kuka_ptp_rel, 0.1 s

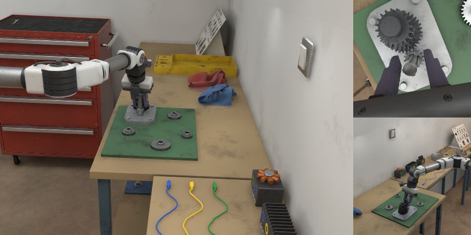R joints 11 93 -93 84 -83 67 -12, 747 380 86, 4 35 -94, 99 -11 0, 35. Torso joints 635. Camera 1034 -1051 699, -9 90 -42, 99 12 4

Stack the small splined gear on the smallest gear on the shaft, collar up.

PTP_REL {A1 0.09, A2 1.49, A3 1.26, A4 -0.27, A5 1.18, A6 1.38, A7 0.37}
GRIP(37.8)
